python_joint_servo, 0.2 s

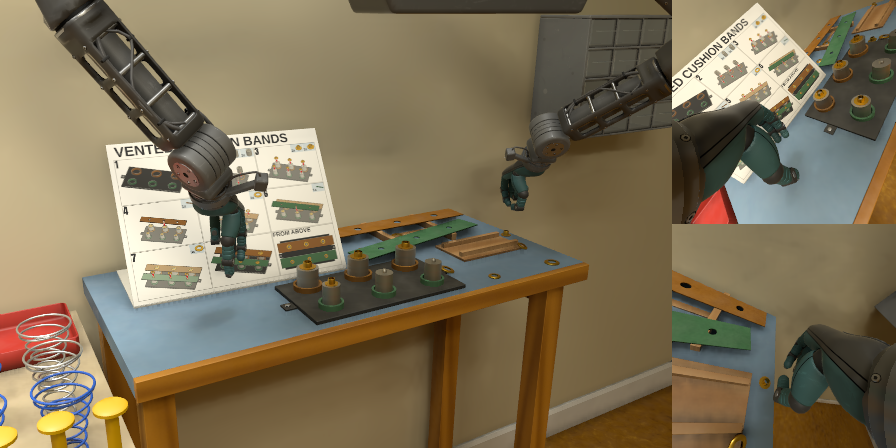R joints -20 60 -35 108 -14 -40 85, 336 -359 64, 3 0 -100, 98 -18 3, 5, tips 17 32 106, 18 61 107, 6 43 74, -10 40 66. L joints -12 87 -81 125 -64 -42 121, 112 331 110, -1 -1 -100, -94 34 0, 51, tips 15 -14 125, 24 -80 125, 7 -80 125, -10 -40 66. Torso joints 635. Base. Camera -888 511 500, 89 -32 -31, -34 -94 0
right.servo_j([-0.351, 1.050, -0.606, 1.888, -0.248, -0.696, 1.492])
right.gripper.move(0.005)
right.move_thumb(0.017, 0.032, 0.106)
right.move_index(0.018, 0.061, 0.107)
right.move_middle(0.006, 0.043, 0.074)
right.move_ring(-0.010, 0.040, 0.066)
left.servo_j([-0.208, 1.526, -1.419, 2.174, -1.124, -0.735, 2.120])
left.gripper.move(0.051)
left.move_thumb(0.015, -0.014, 0.125)
left.move_index(0.024, -0.080, 0.125)
left.move_middle(0.007, -0.080, 0.125)
left.move_ring(-0.010, -0.040, 0.066)
torso.move(0.635)
base.move(0.000, 0.000, 0.000)

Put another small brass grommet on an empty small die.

right.servo_j([-0.312, 0.971, -0.622, 1.761, -0.284, -0.649, 1.502])
right.move_ring(-0.010, 0.041, 0.066)
left.servo_j([-0.208, 1.526, -1.419, 2.175, -1.124, -0.735, 2.119])
left.move_thumb(0.015, -0.013, 0.125)
left.move_ring(-0.010, -0.040, 0.065)
